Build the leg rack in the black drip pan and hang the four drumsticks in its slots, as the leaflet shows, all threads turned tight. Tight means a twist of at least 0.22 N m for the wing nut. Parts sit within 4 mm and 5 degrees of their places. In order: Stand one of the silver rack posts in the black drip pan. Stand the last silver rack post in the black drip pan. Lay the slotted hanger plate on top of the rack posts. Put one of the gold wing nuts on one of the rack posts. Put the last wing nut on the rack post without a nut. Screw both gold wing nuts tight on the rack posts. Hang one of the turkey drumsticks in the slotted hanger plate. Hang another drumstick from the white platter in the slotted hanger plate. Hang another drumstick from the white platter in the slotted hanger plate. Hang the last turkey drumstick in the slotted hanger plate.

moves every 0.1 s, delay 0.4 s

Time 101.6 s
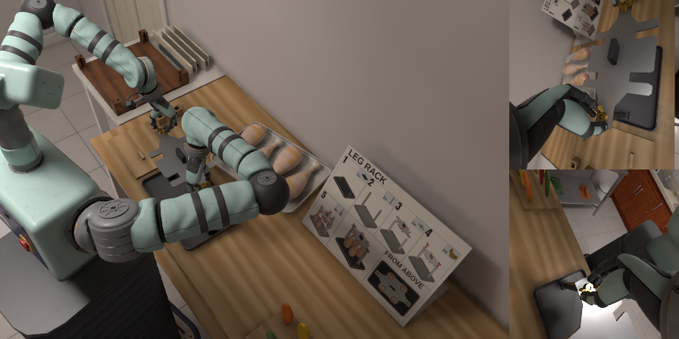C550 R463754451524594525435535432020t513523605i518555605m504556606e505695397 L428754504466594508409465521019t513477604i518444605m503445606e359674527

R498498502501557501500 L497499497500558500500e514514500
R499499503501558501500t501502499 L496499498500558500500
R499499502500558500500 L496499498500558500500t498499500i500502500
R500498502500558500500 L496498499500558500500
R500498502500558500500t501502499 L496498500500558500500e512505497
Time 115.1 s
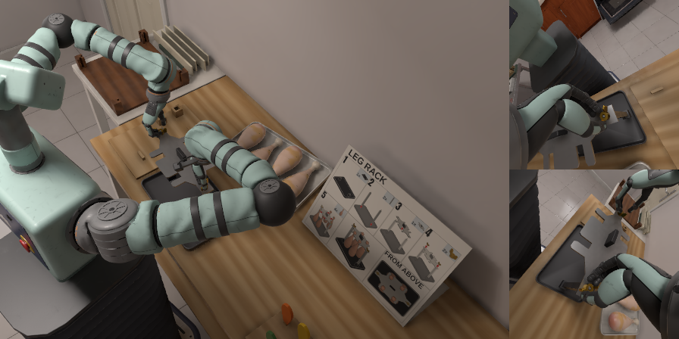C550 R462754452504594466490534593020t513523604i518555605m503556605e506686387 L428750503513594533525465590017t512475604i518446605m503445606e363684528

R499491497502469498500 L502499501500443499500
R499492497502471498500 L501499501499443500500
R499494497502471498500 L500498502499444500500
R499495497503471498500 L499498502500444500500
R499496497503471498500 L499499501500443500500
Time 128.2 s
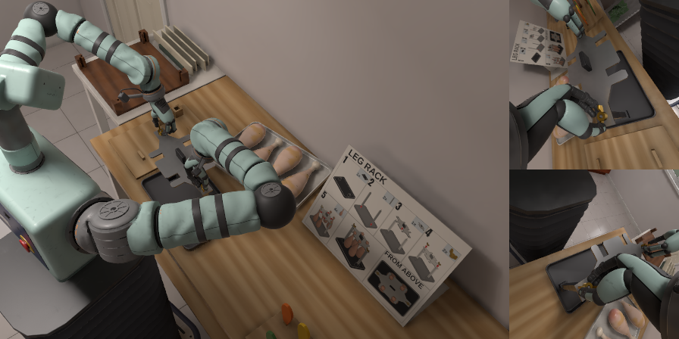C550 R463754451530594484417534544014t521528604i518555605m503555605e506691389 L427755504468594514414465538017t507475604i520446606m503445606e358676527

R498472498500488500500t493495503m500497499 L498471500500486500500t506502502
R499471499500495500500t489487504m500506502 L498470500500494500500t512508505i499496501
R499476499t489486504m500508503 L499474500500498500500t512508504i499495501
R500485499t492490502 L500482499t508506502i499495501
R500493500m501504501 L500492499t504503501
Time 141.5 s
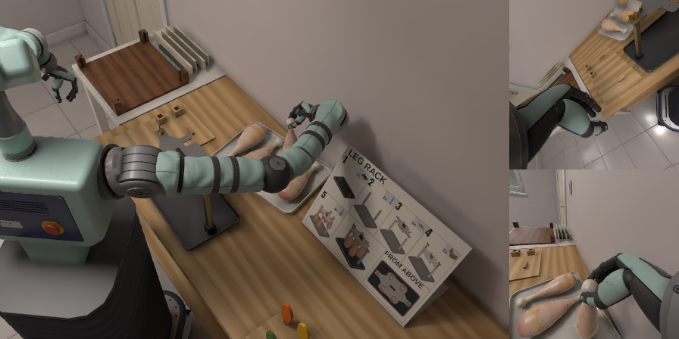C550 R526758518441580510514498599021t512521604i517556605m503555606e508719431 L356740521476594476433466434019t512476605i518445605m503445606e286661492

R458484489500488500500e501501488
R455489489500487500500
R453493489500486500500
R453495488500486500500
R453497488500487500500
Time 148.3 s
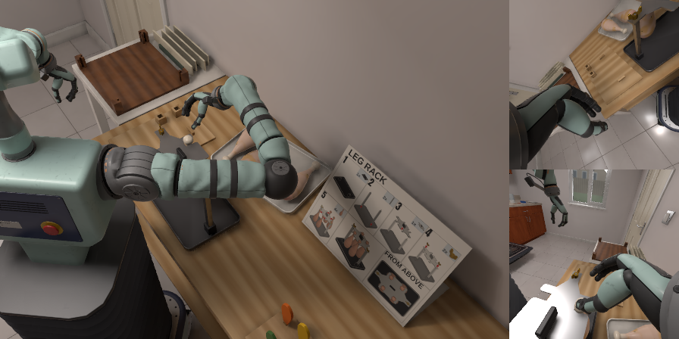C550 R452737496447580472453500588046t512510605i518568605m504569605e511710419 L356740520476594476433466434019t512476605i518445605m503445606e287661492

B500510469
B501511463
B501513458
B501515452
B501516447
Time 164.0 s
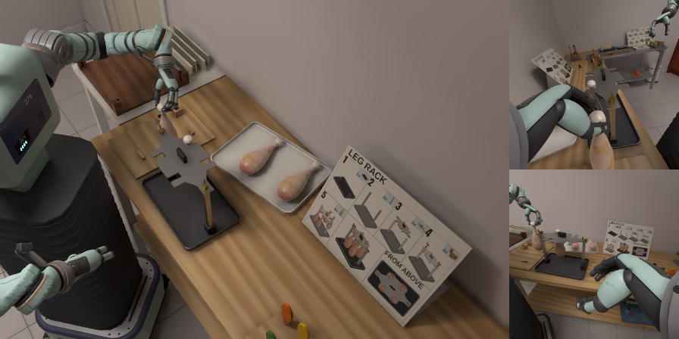C550 R406737386478580556593500537046t512510605i518568605m504569605e323710336 L419749518460580456427500568021t512477604i518445605m503443606e364743591

L483500467500507500500e521510489
L498503465500504500500e531515481
L510504463
L517504464499501500500
L520503465
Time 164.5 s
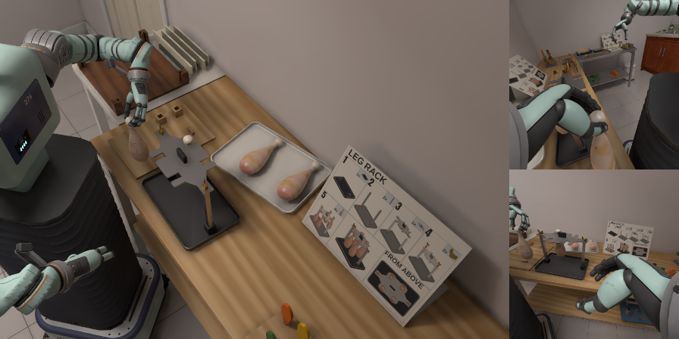C550 R405737386478580556593500537046t512510605i518568605m504569605e323710336 L403749504453580464439500579021t512477604i518445605m503443606e368746588

L521502468e531511470
L520501471
L519500477
L518501483
L516501491
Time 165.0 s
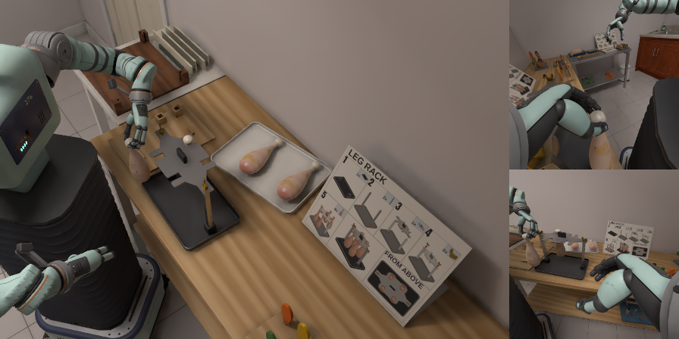C550 R406737386478580556593500537046t512510605i518568605m504569605e323710336 L410753485451580465442500581021t512477604i518445605m503443606e387753574

L512500497
L508499501
L504499501t504477492m501511495
L501498501
hold
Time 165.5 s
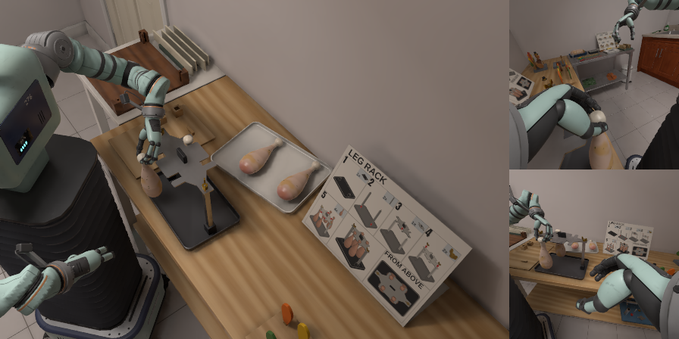C550 R406737386478580556593500537046t512510605i518568605m504569605e323710336 L419754475451580465442500581021t512477604i518445605m503443606e395754565

hold
hold
L501497502
L503496504
L505496506501501500500
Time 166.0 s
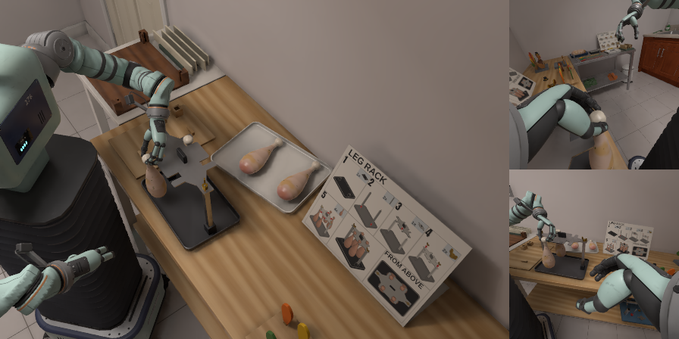C550 R406737386478580556593500537046t512510605i518568605m504569605e323710336 L421754475451580465441500581021t513477604i518445605m504443606e395754565

L507497507
L508498507e500500500
L508498508e499501499
L508499508e501499502
L507499507e502498503
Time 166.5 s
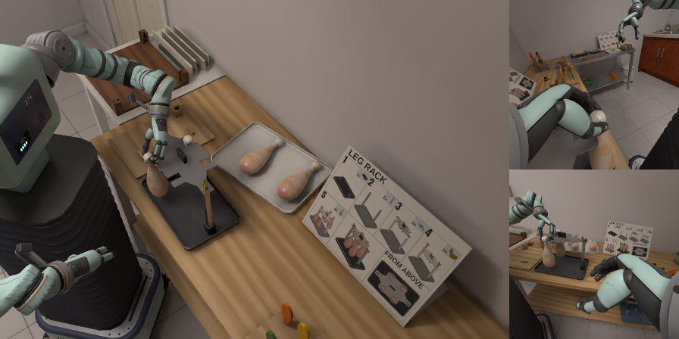C550 R406737386478580556593500537046t512510605i518568605m504569605e323710336 L423754476451580466442500582021t513477604i518445605m504443605e397752566

L505499505e501498502
L503499504
hold
hold
hold
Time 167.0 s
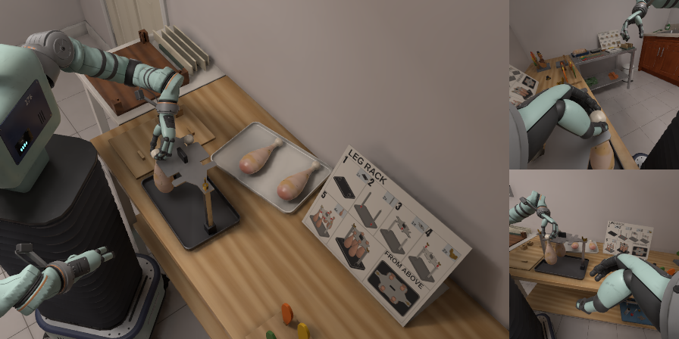C550 R406737386478580556593500537046t512510605i518568605m504569605e323710336 L428754480451580466442500582021t513477604i518445605m504443605e397752566

L500498501
L501498502
hold
hold
hold
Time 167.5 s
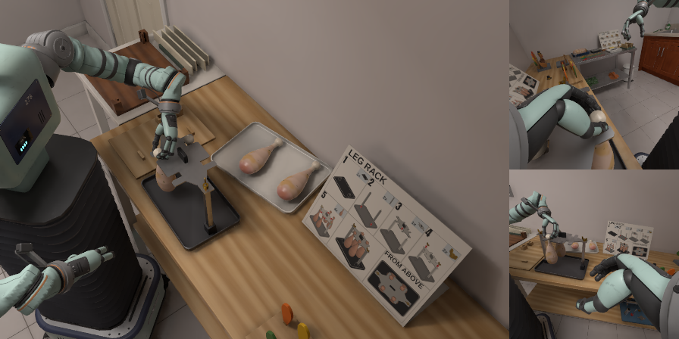C550 R406737386478580556593500537046t512510605i518568605m504569605e323710336 L429754480451580466442499582021t513477604i518445605m504443605e397752566

L499499501t501488497i499506499m500506498
Lt499500500i500501500m500501500
Lt500501500i500499500m500499500
Lt501501500i500498500m500498500
Lt501501500i500497500
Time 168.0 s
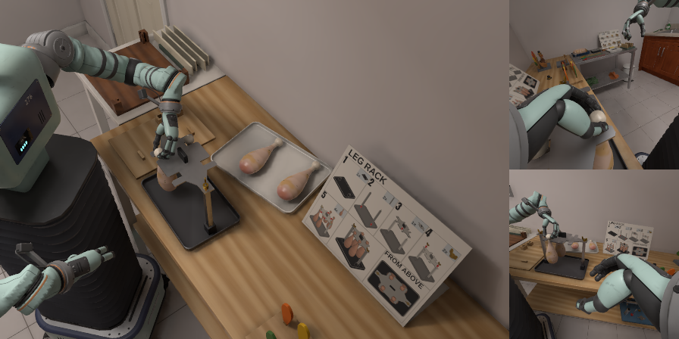C550 R406737386478580556593500537046t512510605i518568605m504569605e323710336 L429754480451580466442500582021t513478604i518445605m504443605e396752566

Lt501502500i500497500m500498500
Lt500509499i500491500m500492499
Lt500510499i500490500m500491499
Lt500508500
hold
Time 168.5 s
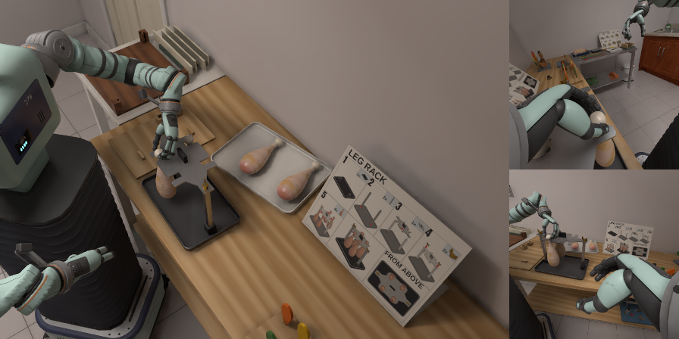C550 R406737386478580556593500537046t512510605i518568605m504569605e323710336 L429754480451580466442499582027t513481605i518442605m504440606e397752567

Lm500499500
hold
L499496501
L500492501t500499500
L502485503499500500500
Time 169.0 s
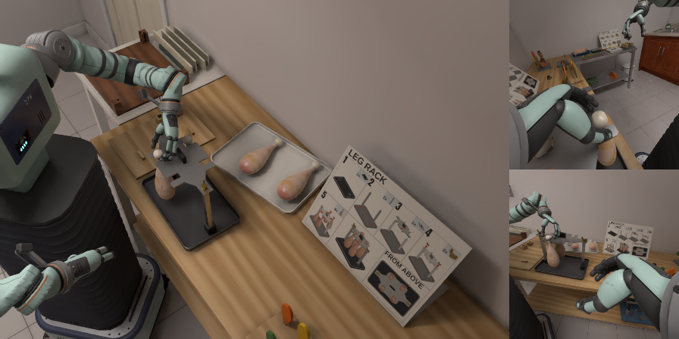C550 R406737386478580556593500537046t512510605i518568605m504569605e323710336 L429754480451580466442499582047t513491605i518432605m503431605e397752567

L504478505
L505470505
L505462505e519477504
L503454504e521472503
L501446502e523466504
L499450501e521466502
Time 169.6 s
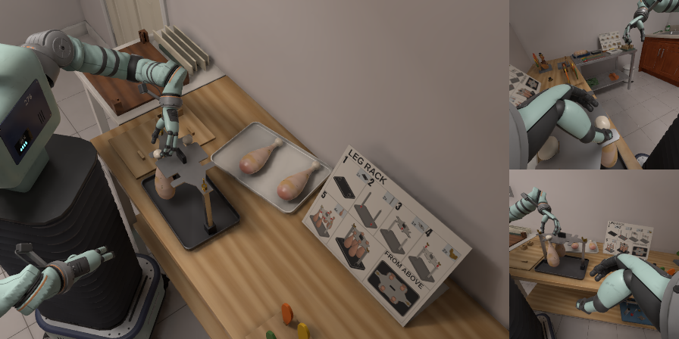C550 R406737386478580556593500537046t512510605i518568605m504569605e323710336 L431747482451580465442500582046t513490605i518432605m503431605e402745569

L498464501
L499478501
hold
hold
L499499501
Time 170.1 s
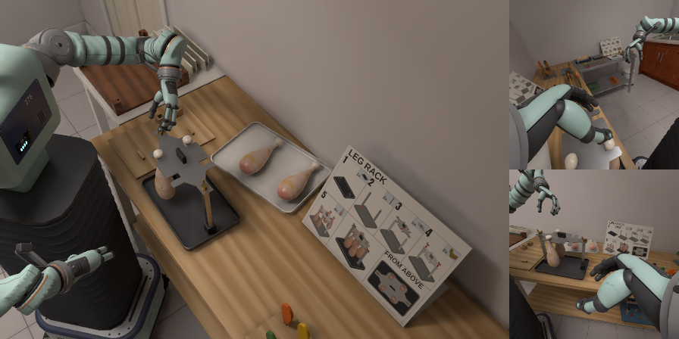C550 R406737386478580556593500537046t512510605i518568605m504569605e323710336 L432722483451580465442500582046t513490605i518432605m503431605e412729570

hold
R499501501 L499501501e499494506
R499508501e501506499 L499509500e498485516
R499517501e501513499 L499517501e498484520
R500522500e501519499 L500522501e498491518
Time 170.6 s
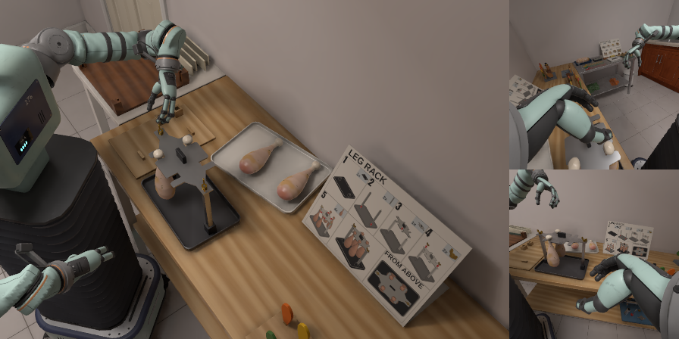C550 R406737386478580556593500537046t512510605i518568605m504569605e323710336 L432719483451580465442500582046t513490605i518432605m503431605e413727570

R500523500e501520499 L500523501e499497513
R499521501e501520499 L500521501e500501510
R498515501e500518499 L498515501e501502507
R498506501e500511499 L497506501e501498505
Le501495501
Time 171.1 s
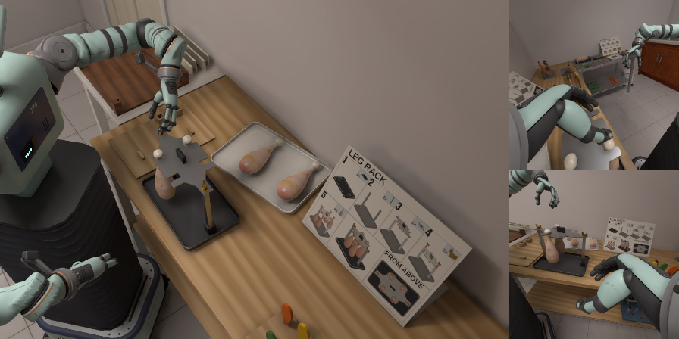C550 R406747386478580556593500537046t512510605i518568605m504569605e323718336 L432729483451580465442500582046t513490605i518432605m503431605e412722579

hold
hold
hold
L501500501500500499500
L507504505502500497500
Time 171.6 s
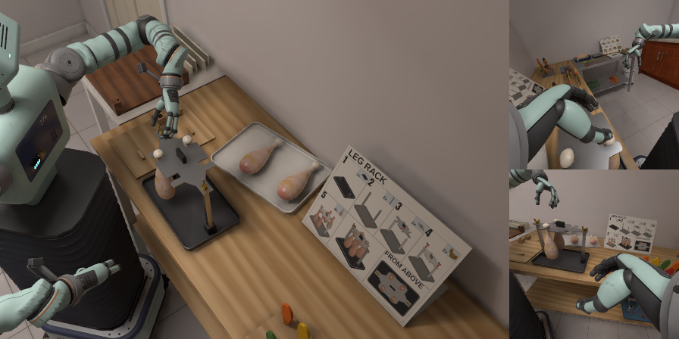C550 R406751386478580556593500537046t512510605i518568605m504569605e323723335 L432733483451580465442500582046t513490605i518432605m503431605e412721582

L515509511504499495500
L526516519507498491500
L536523525509497488500
L541527529511496486500
L543527529512496485500
